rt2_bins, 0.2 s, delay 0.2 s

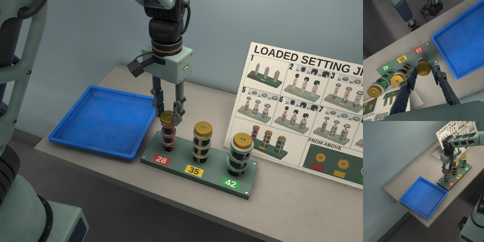R 392 -195 154, 0 -1 -100, 37 93 -1, 43. Base. Camera -133 -333 653, 70 14 -70, 22 -98 2

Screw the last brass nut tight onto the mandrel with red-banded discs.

0 128 128 128 128 128 129 194 128 128 128
